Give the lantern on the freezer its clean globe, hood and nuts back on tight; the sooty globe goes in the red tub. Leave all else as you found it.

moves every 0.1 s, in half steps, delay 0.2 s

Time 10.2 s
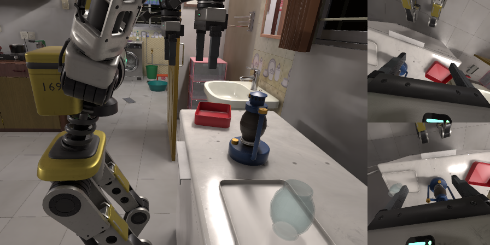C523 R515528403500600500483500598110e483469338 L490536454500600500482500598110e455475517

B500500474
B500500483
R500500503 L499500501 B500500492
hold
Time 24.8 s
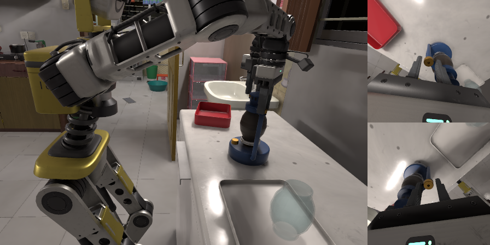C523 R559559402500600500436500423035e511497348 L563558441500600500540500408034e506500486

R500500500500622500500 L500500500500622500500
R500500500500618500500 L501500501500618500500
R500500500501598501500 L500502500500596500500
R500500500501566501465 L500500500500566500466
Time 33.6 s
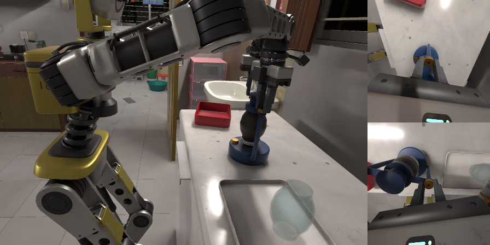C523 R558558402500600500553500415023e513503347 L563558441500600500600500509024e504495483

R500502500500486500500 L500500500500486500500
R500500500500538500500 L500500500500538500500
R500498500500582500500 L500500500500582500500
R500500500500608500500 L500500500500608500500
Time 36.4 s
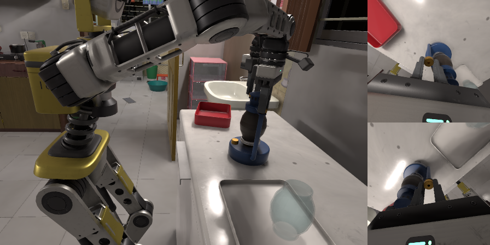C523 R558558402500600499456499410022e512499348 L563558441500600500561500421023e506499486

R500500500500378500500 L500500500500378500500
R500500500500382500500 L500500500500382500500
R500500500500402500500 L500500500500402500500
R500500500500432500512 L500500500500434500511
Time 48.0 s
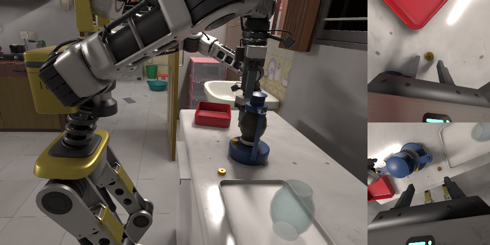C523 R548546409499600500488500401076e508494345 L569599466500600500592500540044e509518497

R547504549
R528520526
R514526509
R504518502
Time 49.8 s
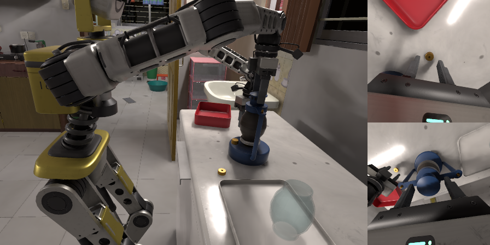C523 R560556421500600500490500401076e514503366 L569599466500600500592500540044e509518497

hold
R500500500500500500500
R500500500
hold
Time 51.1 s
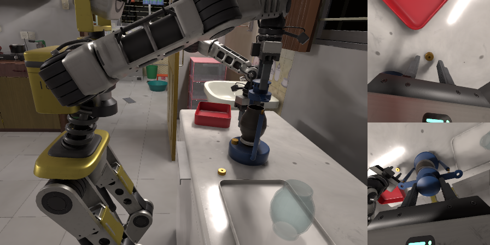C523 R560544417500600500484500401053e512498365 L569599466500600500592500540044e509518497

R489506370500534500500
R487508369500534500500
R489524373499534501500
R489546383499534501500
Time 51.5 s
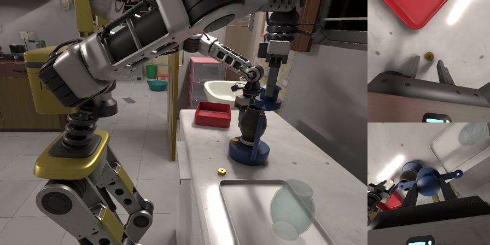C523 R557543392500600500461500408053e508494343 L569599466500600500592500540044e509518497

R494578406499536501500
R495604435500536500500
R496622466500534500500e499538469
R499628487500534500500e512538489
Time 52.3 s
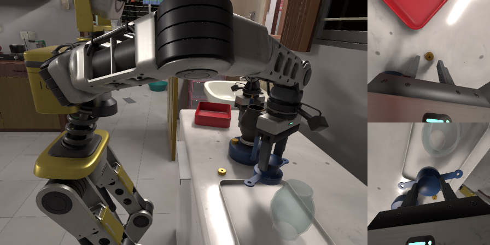C523 R555583366500600500421500438053e503508320 L569599466501600500592500540044e509518497

R500542500
R500524500500502500523
R500510500e500510497
Re499508496
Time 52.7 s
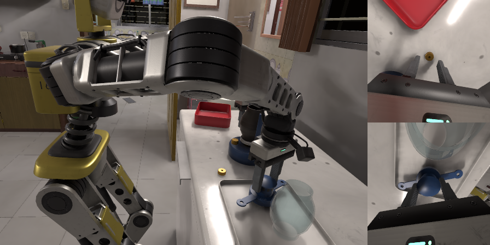C523 R555597366499600500415500447058e506515321 L569599466501600500592500540044e509518497

hold
hold
hold
R500488500 L500488500500502500532
R500472500 L500472500
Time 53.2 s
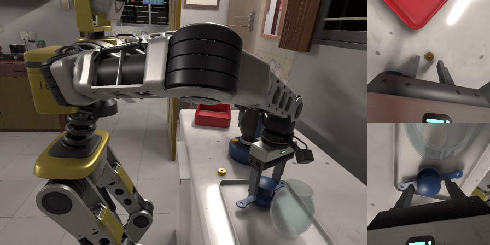C523 R555597366500600500415500447076e506516320 L569599466500600500592500540044e509518497

R500446500500498500500 L500444500500504500500
R500424497500494500500 L500418500
R504410480500484500500 L499392496500506500500
R511410458500474500500 L498376489501506501500
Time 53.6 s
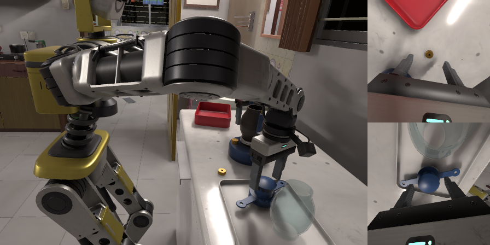C523 R555591366499600500416500446076e505513320 L569593466500600500592500538076e509515498

R517430429500470500500 L493376466501506501500
R519454408500468500500 L488390438500506500500
R521474409500466500500 L481418407500506500500
R517488426500466500500 L478444385499508501500e505468428
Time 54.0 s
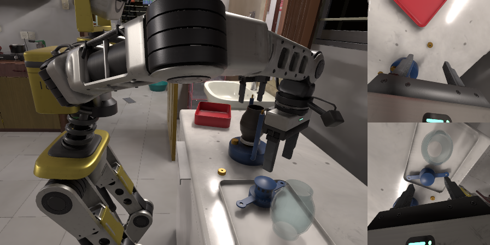C523 R557572355500600500428500431076e498509313 L568565461500600500594500534076e505502494

R511504455500472500500 L477470376
R505514479499478499500 L477482378500506500500
R502512493499488499500 L480490397500506500500
L485494420500506500500
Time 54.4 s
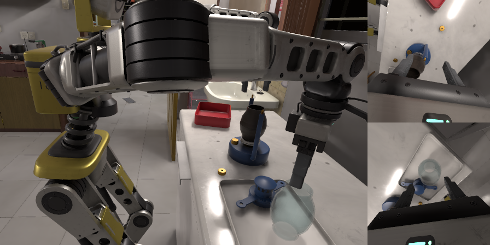C523 R560570342500600501443500418076e495511310 L564555440500600500595500530076e506497483

L490506450
L496514477500502500500
L500512494
hold
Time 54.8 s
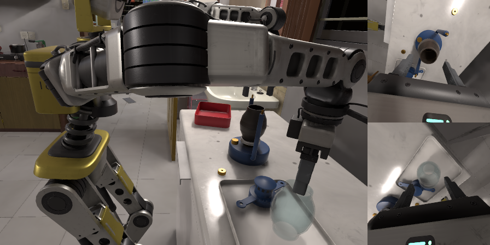C523 R560572341500600500447500415076e495511310 L560554422500600500597500526076e507498470

hold
hold
hold
R499514499 L501508501
R497526500e500502500 L501518501
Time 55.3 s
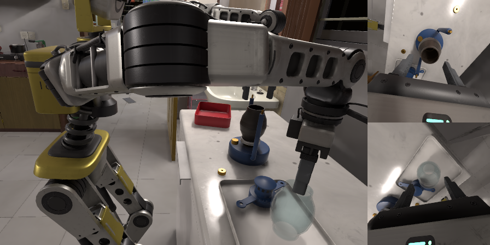C523 R560572341500600500447500415076e495511310 L560555421500600500597500526076e507498470

R497534500 L503534503
R499530501 L503542503
R500520500 L501536501
L501524499
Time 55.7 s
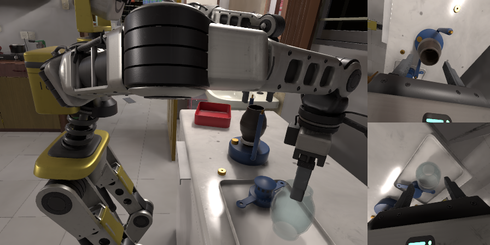C523 R560577341500600500447500415076e495513310 L560560422500600500597500526076e508501471

L500512500
hold
hold
R500500500500500500473 L500500500500502500472
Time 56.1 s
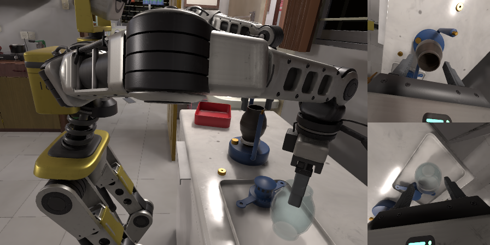C523 R560579341500600500447500415076e496513310 L561565422500600500597500526076e509502471

hold
hold
hold
hold
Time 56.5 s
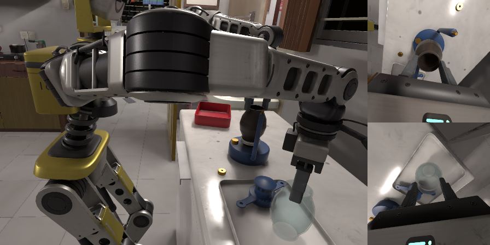C523 R560579341500600500447500415054e496513310 L561565422500600500597500525053e509502471

hold
R500488500 L500488500
R500472500 L500474500
R500446503 L500452500
R497424508500498500500 L494436503
R491410526500492500500 L477444513499498499500
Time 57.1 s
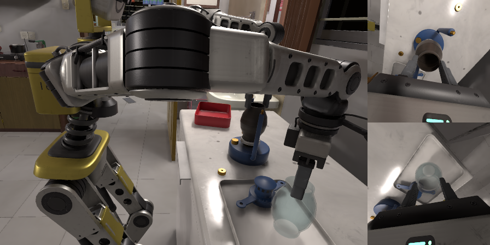C523 R560575341500600500447500415054e495512310 L561562422500600500597500525053e508501471

R482412549500488500500 L455466527
R470434580500486500500 L431484549500498500500
R463460606500484500500e512466532 L417494566
R459482620500484500500e519470539 L427500592500498500500
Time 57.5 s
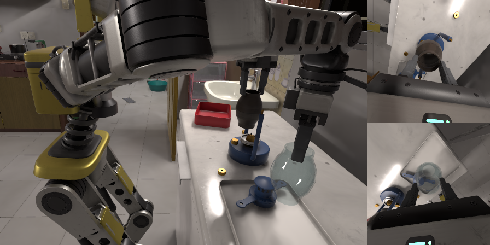C523 R557558349500600500453500412054e495506312 L554552426501600500597500526053e505495476

R456492622500484500500e523474547 L447502612499496501500
R456498622500482500500e527478554 L472504627500496503500
R458498624500482500500e529478563 L490504633501496501500
R456498622501482501500e530480570 L497504637
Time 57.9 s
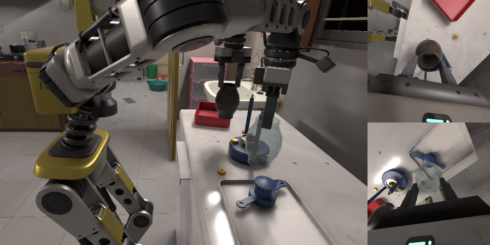C523 R549554374500600499464499407054e499500320 L541553446500600499596500528053e495488498

R459496622501482501500 L497504637500496500500
R476496618500484500500 L497504634e446524572
R499498613501484499500 L497508632501498501500e452536567
R536500594501484499500 L498526620501498501500e461550562
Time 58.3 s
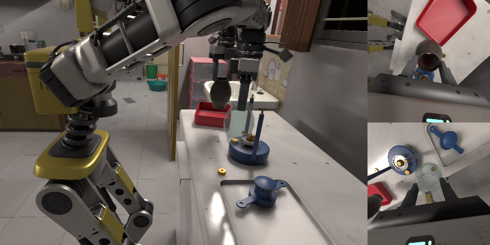C523 R540554400500600499477499403054e505495335 L540554475500600499595500530053e485493518

R567502572500484500500 L499552603500496500500e470562554
R581502546500488500500 L499576571e484560539
R579502528501494499500 L499588538e494548524
R560500513501498499500 L498576513
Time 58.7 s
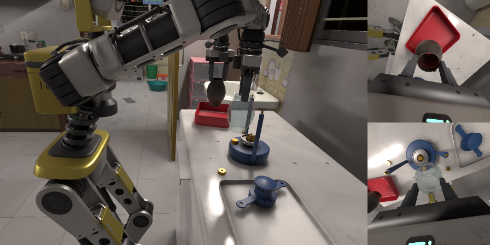C523 R552554420499600499489499401054e513499359 L540564501500600499595500532053e475506533

R538500506 L499556501
R518498500 L500534500
L499520499501500501523e504512502
L500508500e504512502
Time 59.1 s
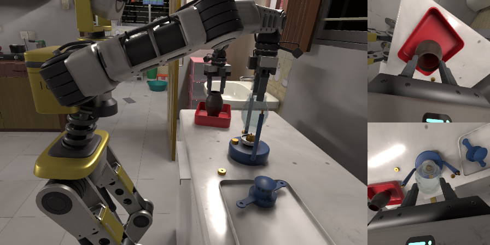C523 R561555422499600500490500401054e514502366 L540577502500600499595500532053e476510535

Le501506501
L500500500
hold
hold
R496512498
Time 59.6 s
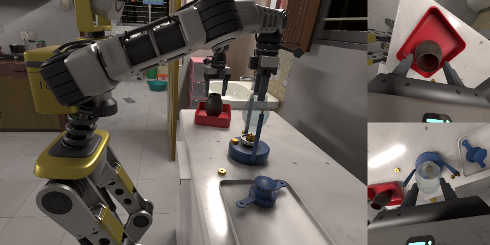C523 R561555422500600500490500401054e514503367 L540579502500600500595500532076e477512535

R495526497
R496536496
R499538499
R500532500
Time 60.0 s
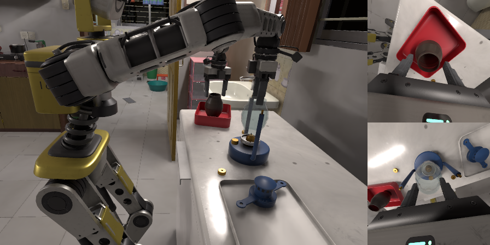C523 R560560421500600500490500401054e515504365 L540579502499600500595500532076e477512535

R500522500
hold
hold
hold
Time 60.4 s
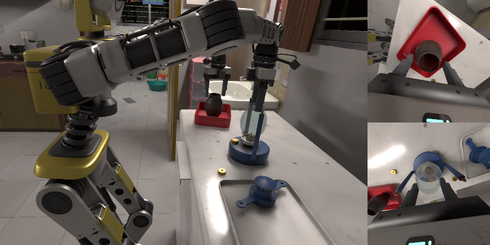C523 R560563421500600500489500401054e516506365 L539579502500600500595500532076e477512535

R500504500
R499498501
R499496501
R498496504
R500500503
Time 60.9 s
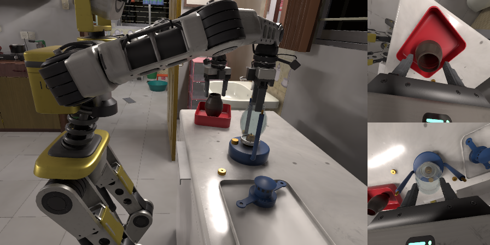C523 R560563421500600500489500401054e516506365 L540579502499600500595501532076e477512535

R501506501
R500510500
R500512500
hold
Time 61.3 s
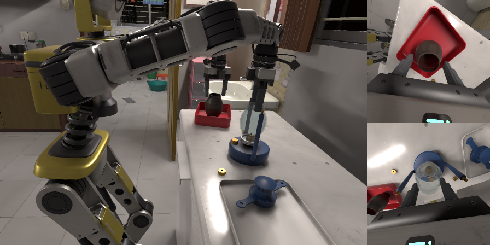C523 R560563422500600500490500401054e516506365 L540579502500600500595500532076e477512535

hold
R500504500
R500496500
R503494500
R504494499
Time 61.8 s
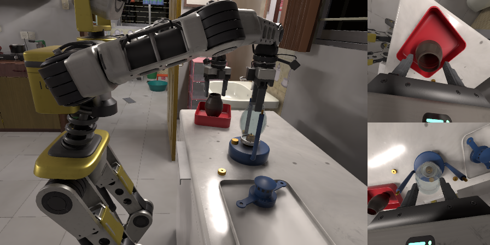C523 R560563422500600500490500401054e516506365 L540579502499600500595501532076e477512535

hold
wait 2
R500502500
R500504500
R500506500
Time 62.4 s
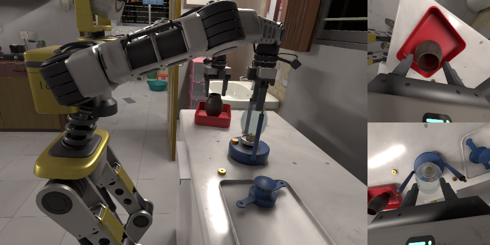C523 R561562422500600500490500401054e516506365 L540579502499600500595500532076e477512535

R500506500
R500506500
R500504500
hold
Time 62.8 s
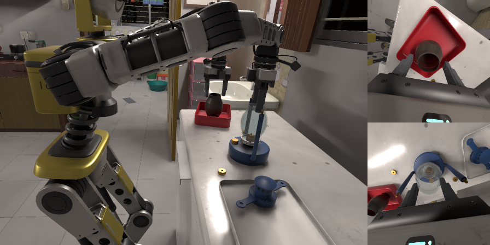C523 R561564422500600500490500401054e516507365 L540579502499600500595500532076e477512535

R499500499
hold
R500498500
hold
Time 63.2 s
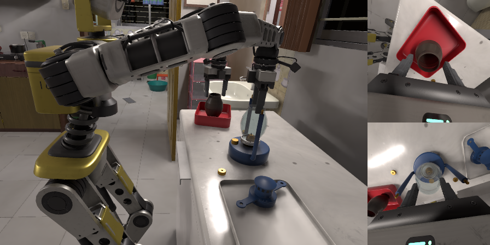C523 R561565422500600500490500401054e516507365 L540579502499600500595500532076e477512535

R499500501
R499502501500498500522
hold
R500502500500500500500
hold
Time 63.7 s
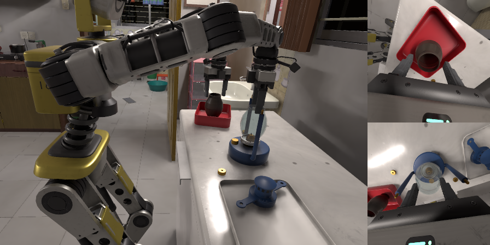C523 R561565422500600500490500400059e516507365 L540579502500600500595500532076e477512535

hold
hold
R500488500 L500490500
R499472499 L501478499
R498450491500504500500 L503464495
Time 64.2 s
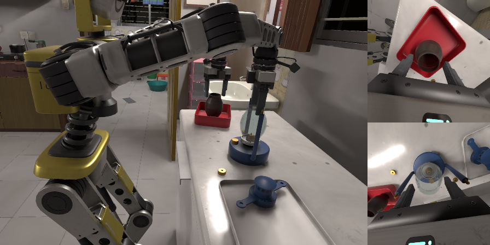C523 R561565422500600500490500400076e516507365 L540579502499600500595501532076e477512535

R497438476500510500500 L509462486500498500468
R496450445500520500500 L523482472
R492472413500528500500 L538510455500496500500
R491488385500534500500 L553530436
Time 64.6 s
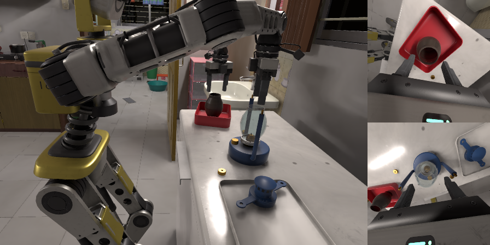C523 R560553416500600500482500402076e514501360 L542572499500600500594500533044e479510533

R489496370500538500500e471482389 L562540423500496500500
R488502366500538503500e462490392 L568546415
R487510369500538503500 L571548412499496499500
R488536379499538501500 L571552415
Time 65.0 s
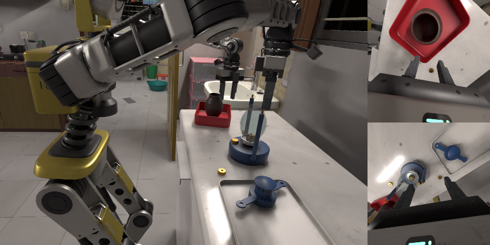C523 R557552390500600500457500410076e508498337 L554580484499600500593501536044e494511520

R490566396500538500500 L565554423500496497500
R494598430500538500500 L548560443
R497616460499538501500 L529564466500496500500
R498612486499538501500 L515552487
